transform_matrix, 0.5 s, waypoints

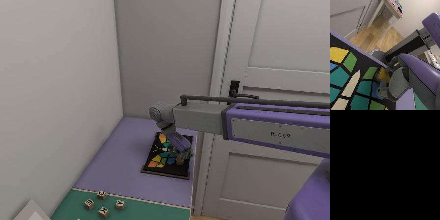R 584 73 30, 0 12 -99, -89 -45 -6, 8, tips 17 27 104, 17 68 105, 7 33 71, -8 28 64, -17 30 57. Base. Camera 93 599 650, 66 -59 -47, -65 -76 2
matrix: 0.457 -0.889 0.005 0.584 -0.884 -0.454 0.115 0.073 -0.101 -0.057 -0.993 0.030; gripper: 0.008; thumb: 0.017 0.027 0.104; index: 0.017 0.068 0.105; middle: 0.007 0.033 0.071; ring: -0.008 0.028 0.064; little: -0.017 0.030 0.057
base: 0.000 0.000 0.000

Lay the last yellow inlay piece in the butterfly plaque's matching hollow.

matrix: 0.467 -0.884 -0.019 0.584 -0.876 -0.465 0.126 0.073 -0.121 -0.042 -0.992 0.020; gripper: 0.000; thumb: 0.018 0.033 0.102; index: 0.018 0.062 0.102; middle: 0.007 0.032 0.071; ring: -0.009 0.028 0.063; little: -0.016 0.030 0.058
